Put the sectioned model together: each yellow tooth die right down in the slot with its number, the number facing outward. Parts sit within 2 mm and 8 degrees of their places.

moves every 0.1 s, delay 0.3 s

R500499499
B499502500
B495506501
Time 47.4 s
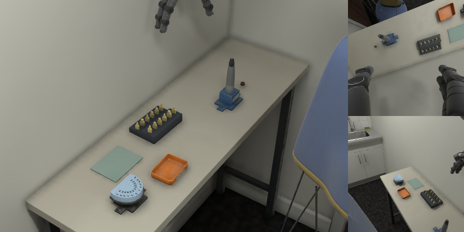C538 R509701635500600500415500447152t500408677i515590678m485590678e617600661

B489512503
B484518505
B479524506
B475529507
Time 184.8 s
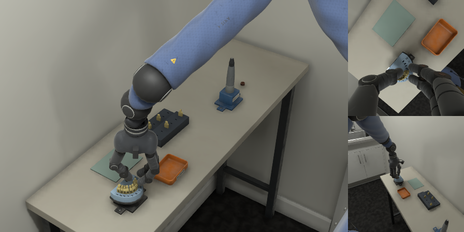C538 R474756516490599508600510502011t500482676i515515677m485517678e571611542

hold
hold
hold
R506499497
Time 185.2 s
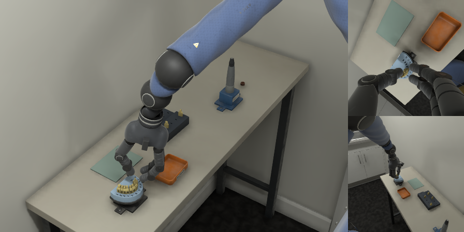C538 R475754516479598501598521495014t500481676i515517678m485518678e580613553

R511498497
R510498497500499500500t500499500
R507499497
R503501497
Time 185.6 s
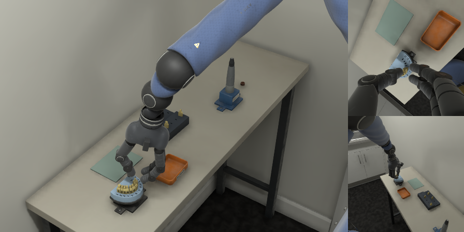C538 R477754515479598501598521495014t500481676i515517678m485518678e582613553

R501501498
R500502498
R500503499
R500503499
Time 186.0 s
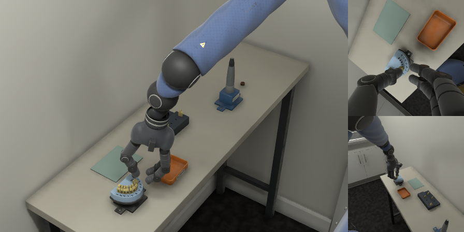C538 R479755515479598501598521496015t500480676i515517678m485518678e583613554

R500503498
R501505498t500500501
R501507498e494503499
R501507499
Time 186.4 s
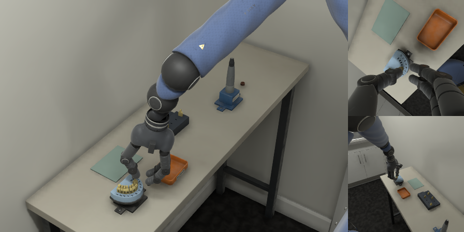C538 R479756515479598501598521496015t500480676i515517678m485518678e582613554

R500508499
hold
hold
hold
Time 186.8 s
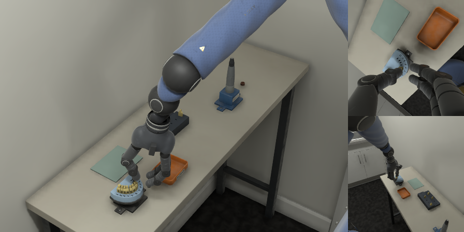C538 R479758515478598501598522496014t500481676i515517678m485518678e581614554

R501505499
R501503500
R502491500501503498500
R502480502501507498500t500499501
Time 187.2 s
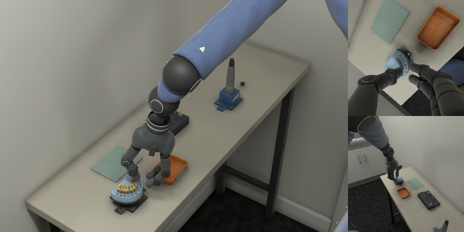C538 R479758515478598501597522496014t500481676i515517678m485518678e581614555

R503478510500517498500
R506486519500527498500e504496499
R507493523500531498500
R506496524500532498500
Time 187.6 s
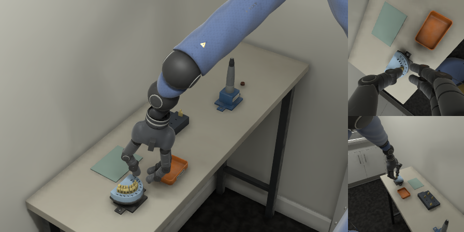C538 R480752517480598504597520483015t500480677i515517678m485518678e584611554

R506497524500532497500
R506498524500532497500e496505502
R506498524500532498500e497506503
R507498524500531498500e498508506
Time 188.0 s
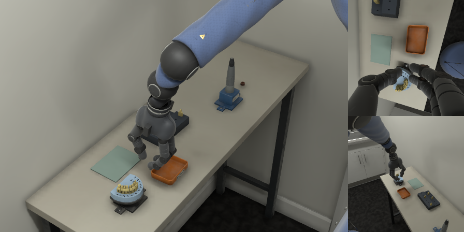C538 R484750529487599511578517440015t500480677i515517678m485518678e585612555

R507499525499532498500e498510509
R506499525499532498500e498511510
R506499525499532498500e499512511
R507499525499532499500e500513512
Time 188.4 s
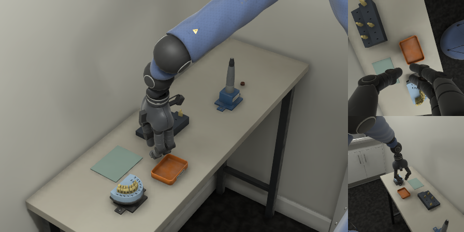C538 R487750540496599513542514410015t500480677i515517678m485518678e585614558

R507499525499532499500e502513513
R507499525499531499500e503514514
R507499525499531499500e504516515
R507499525498532500500e506516516
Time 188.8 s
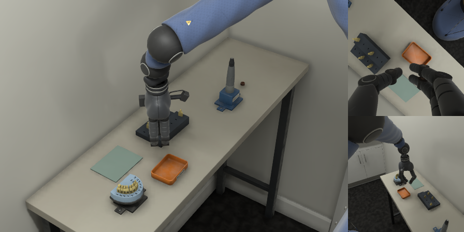C538 R490750551504599511495511401015t500480677i515517678m485518678e586619563

R506499525498532500500e507515517
R507499526499532500500e508516518
R507499525499531500500e510517518
R507499525499531501500e512517518
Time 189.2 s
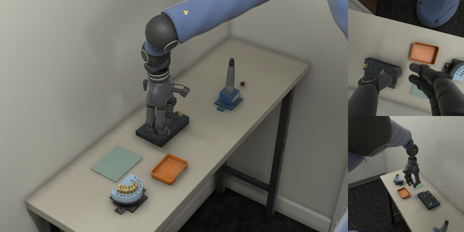C538 R494750563508600505449508415015t500480677i515517678m485518678e590625570

R507498525499532501500e513516517
R508498525499532501500e515517518
R508500525499532501500e516518518
R508501525499532502500e516518518
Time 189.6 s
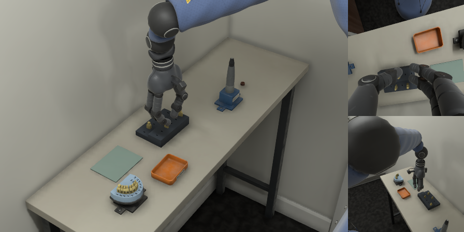C538 R497750575508600499415506448015t500480677i515517678m485518678e596631578

R507502525499532502500e516510513
R507503524499531502500e515505509
R507505523500531502500e516510511
R508508523500532502500e517518515
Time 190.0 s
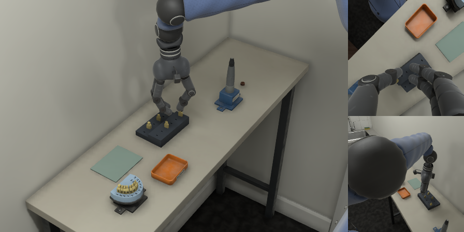C538 R500751586504600494400504495015t500480677i515517678m485518678e604637585

R507512521500532502500e517523517
R506516517500531502500e514523516
R503519510501526502500
R501518504501520502500
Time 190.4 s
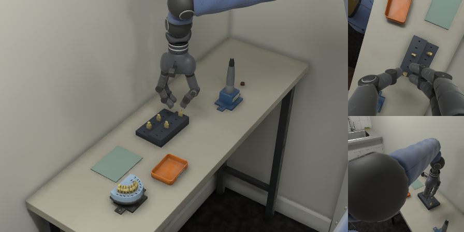C538 R504755596498600493409501542015t500480677i515517678m485518678e612643590

R501512500501511501500
R500503499500504500500
hold
hold
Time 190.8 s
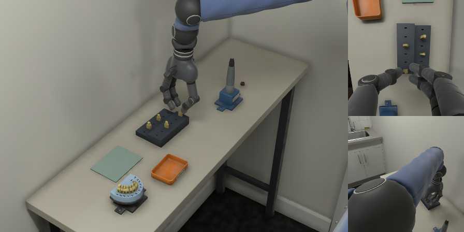C538 R505763600494600495426499567015t500480677i515517678m485518678e616650595

R501503498
R501507498
R500508498
R500507498
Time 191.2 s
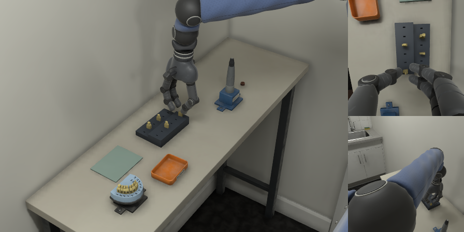C538 R505763600495600495426499568015t500480677i515517678m485518678e616651595

R500505498
R500503499
R500501499
hold
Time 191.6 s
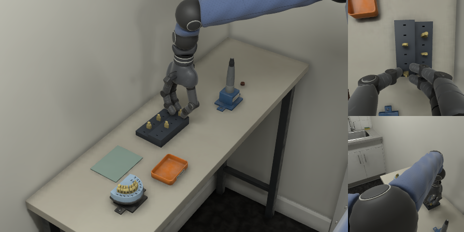C538 R505767599495600495426500568015t500480677i515517678m485518678e615653596

Rt500505499i500497500m500497500
Ri500496500m500496500
Rt500502499i500500501m500500501
Rt500503499i500499500m500499500
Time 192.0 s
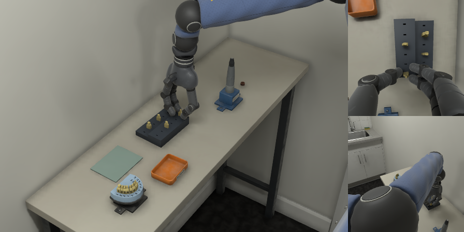C538 R505768600495600495426500568013t500481677i515517678m485517678e615653596

Ri500499499m500498499
Rt500504499i500498499m500497499
Rm500496498
hold
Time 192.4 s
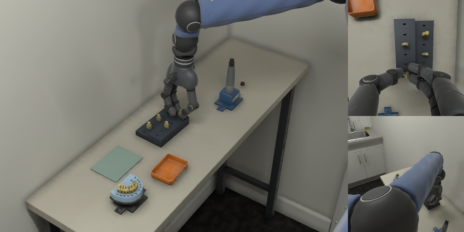C538 R505768600495600495426499568009t500484676i515515678m485516678e615653596

Ri500499500
hold
R500497498
R500495498
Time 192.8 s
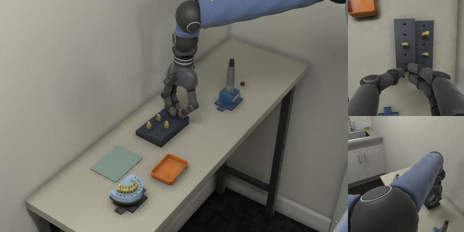C538 R505768600495600495426500568007t500485676i515513677m485516678e615653596

R500494499
hold
hold
hold
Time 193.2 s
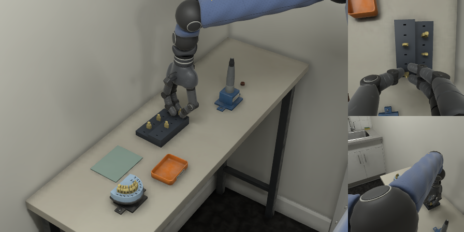C538 R505767599495600495426499568007t500485676i515513677m485516678e615653596

R500496498
R500492498
R500485499e500493497
R500479498501498500500e500490496
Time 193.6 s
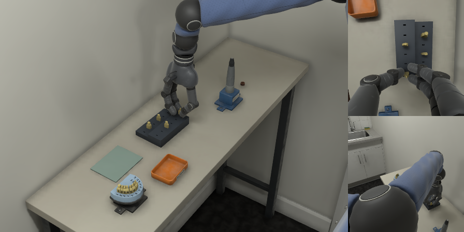C538 R505766599495600495426500568007t500485676i515513677m485516678e615653596

R499475496501490500500e498486494
R498475494500481500500e495483491
R496477489500474500500e491482489
R494482483500471500500e487485489
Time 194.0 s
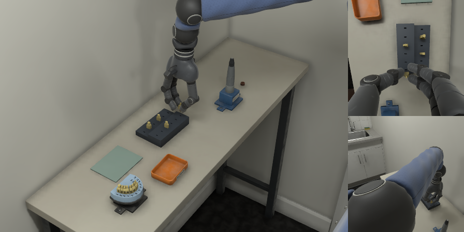C538 R505759599495600495422499563007t500485676i515513677m485516678e616647594

R492486480500470499500e484486488
R492490478500469499500e483488488
R491492477500469500500e483487487
R492494477500470500500
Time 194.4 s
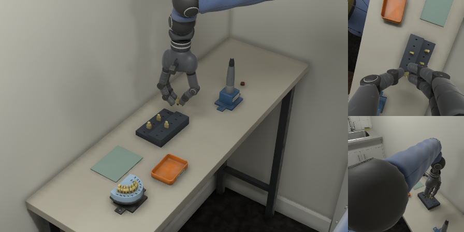C538 R502751593497600493403499525007t500485676i515513677m485516678e612639589

R492495476500470500500
R491496476500470500500
R491497476500470500500e481489485
R491498476500470500500e481487483
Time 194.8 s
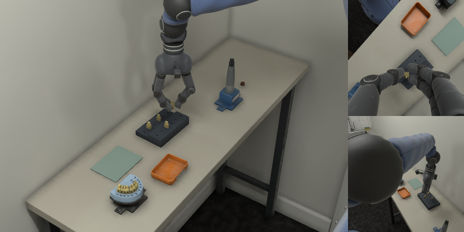C538 R499748584501600492402499479007t500485676i515513677m485516678e605633583

R491498475500470500500
R492499475500470500500
R492499476501469500500
R491498476501469500500
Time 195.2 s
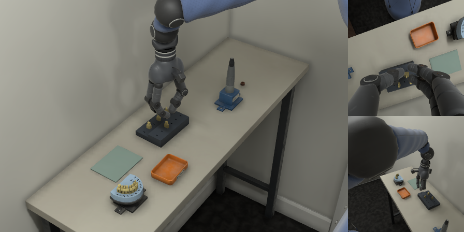C538 R494748574504600493422499438007t500485676i515513677m485516678e597627576

R491498476500470500500e482489481
R491499476500470500500e483489481
R491499475500470500500e484490481
R491499475500470500500e484490480
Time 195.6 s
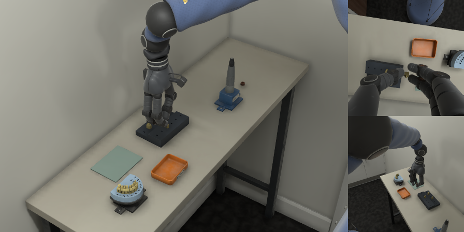C538 R491748564507600496459499409007t500485676i515513677m485516678e590622568

R492499476500470500500e485490480
R492499476500470500500e486490480
R492499476500470500500
R491499476500470500500
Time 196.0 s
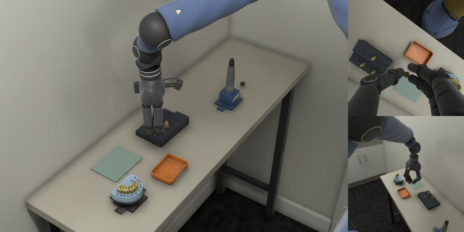C538 R487748554508600500504499400007t500485676i515513677m485516678e583616558

R491498476500470500500
R492499476500470500500
R492500475500470501500e489490478
R492499476500470501500
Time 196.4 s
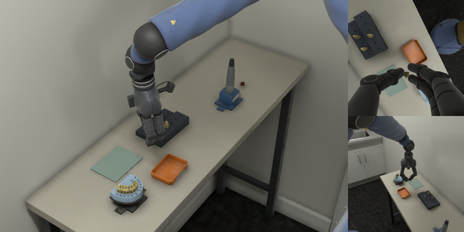C538 R483748544508600503548499412007t500485676i515513677m485516678e578612549

R492499476500470500500
R492501476500469500500e489500488
R492502476500469500500e491505495
R492503476500470500500
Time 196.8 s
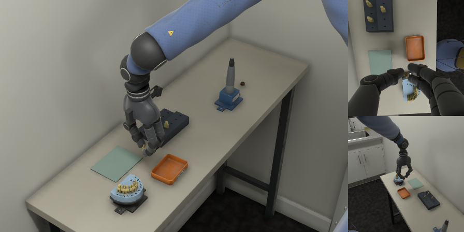C538 R479748534505600506582499443007t500485676i515513677m485516678e573607539

R492504477500470500500
R492505477500470501500
R494511480500472501500
R496516486500475500500e489508498
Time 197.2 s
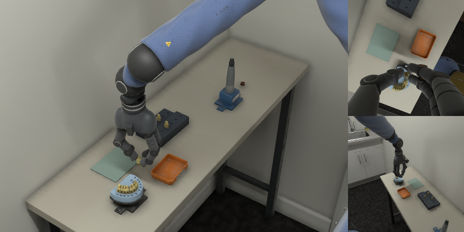C538 R475750525503600508599499486007t500485676i515513677m485516678e570606534

R498516493500485500500e490516511
R499514497e492516514
R500507499
R500501499500500500500
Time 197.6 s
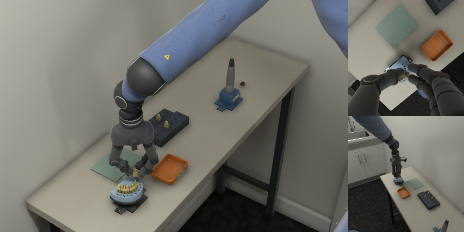C538 R473756518499600508598499521007t500485676i515513677m485516678e566609533

hold
hold
R500500497501499501500
R501501496501499503500
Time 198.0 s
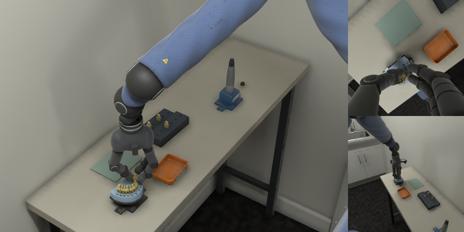C538 R473758519499600508598499522007t500485676i515513677m485516678e565610534

R501501496501499502500
R501501498
R500501499
R500501499
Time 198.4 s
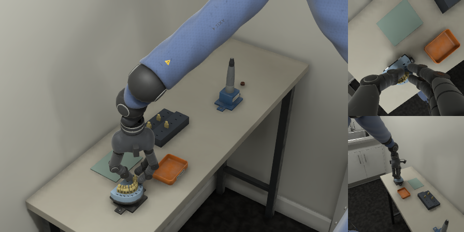C538 R473759518497600509597501523007t500485676i515513677m485516678e566610534

R500501499
R500501499
hold
hold
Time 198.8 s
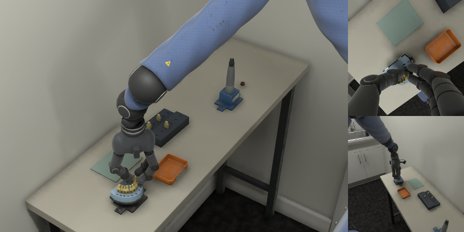C538 R473760518497600509597501523007t500485676i515513677m485516678e565611534

R500500498
Rt500501500
Rm500499500
R500500499t500499500i500501500m500501500
Rt500498500i500503500m500503500
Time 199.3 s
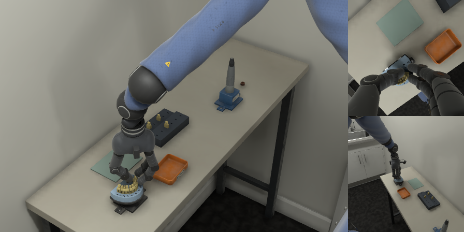C538 R473760518497600509597501523007t500485676i515513677m485516677e565611535

Rt500498500
hold
Rt500498500i500502500m500500501
hold
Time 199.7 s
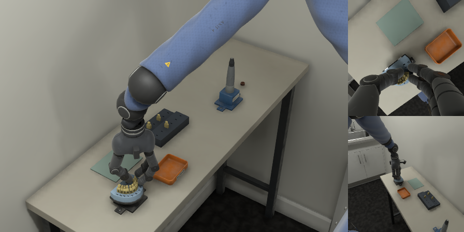C538 R473760518497600509597501523011t500483676i515515677m485518677e565611535

R500497499i500502501m500499500
R500494499500500501500t500499500
R501491499499501502500
R502488499497502504500
R503487499494503508500m500501500
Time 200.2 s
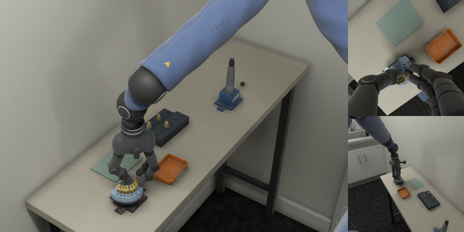C538 R473759518496600509597501523015t500481677i515518678m485518678e565610535

R505490500492504511500
R507494500491504511500
R505497499494502507500
R502498498498501503500
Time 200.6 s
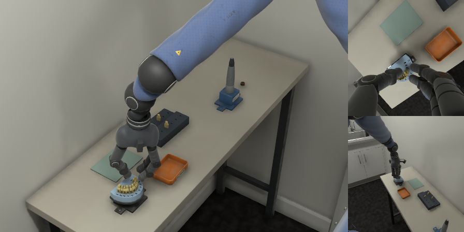C538 R474755518486599502597513518015t500480677i515518678m485518678e576610545

hold
hold
R505499499
R511498500
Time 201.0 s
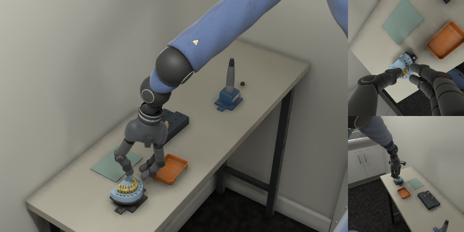C538 R475754517479598498597521515016t500480677i515518678m485519678e581611552

R511498500e506498502
R508499499
R504500498
R501501498
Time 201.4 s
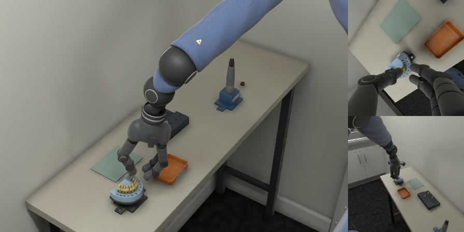C538 R478754518479598498597521515016t500480677i515518678m485519678e584610553

R500502499
R500503499
R500503499
R500504499
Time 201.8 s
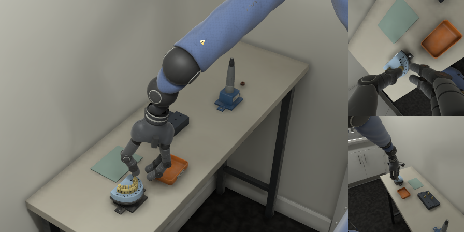C538 R479755518479598498597521515016t500480677i515518678m485519678e584611553

R501506499
R501507498
R501508498
R501509499
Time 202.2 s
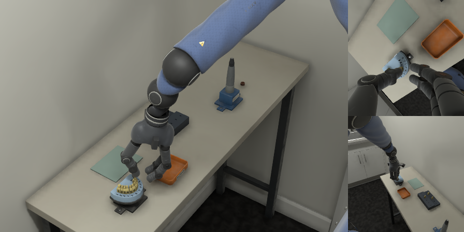C538 R479756518479598497597521515016t500480676i515518678m485519678e584611554

R501509499
hold
hold
Rt500501501
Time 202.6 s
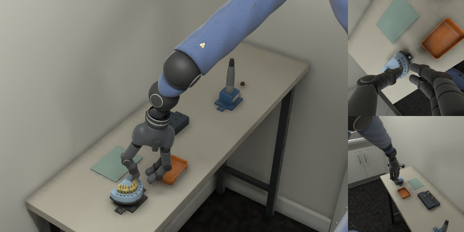C538 R479758518478598497596522515016t500480676i515518678m485519678e583613555

R501503500
R501492500500502498500
R501480501500506498500t500500501i500498500m500498500e505490493
R501479508501516498500t500503498i500497499e504489492
R501486515501526499500t500505498i500496499m500497499e501495496
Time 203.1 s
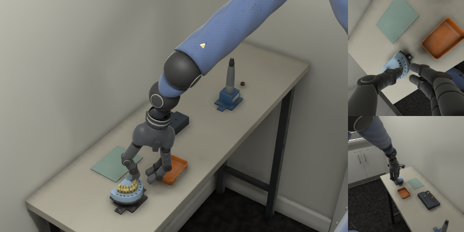C538 R480758518478598497596522514016t500479677i515518678m485519678e584612555

R501493519501531499500t500502500i500499500m500499500
R501496521501531498500t500501500i500499500m500499500
R501498521501531498500t500499501i500501501
R501498521501532499500e492505498
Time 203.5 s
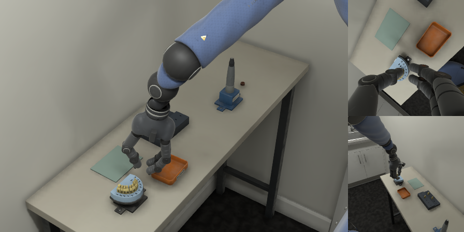C538 R480751523480598504597520486010t500483676i515515677m485516677e586609553

R501498521501532499500i500501500
R501497521501531498500
R501498521501531498500
R501499521501531498500e488509500
